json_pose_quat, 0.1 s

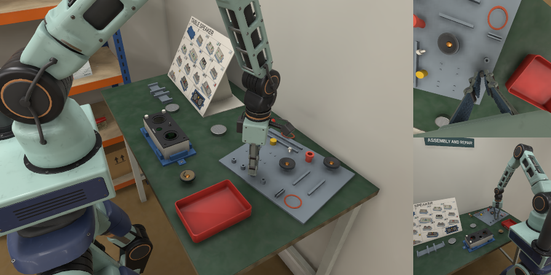R 479 -34 44, 0 0 -100, -65 -76 0, 11. Base. Camera 119 -537 635, 31 72 -62, 91 -42 -3
{"arm": {"position": [0.479, -0.034, 0.044], "rotation": [0.001, -0.937, 0.349, -0.002], "gripper": 0.011}, "base": [0.000, 0.000, 0.000]}

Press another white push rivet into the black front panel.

{"arm": {"position": [0.479, -0.034, 0.050], "gripper": 0.000}}
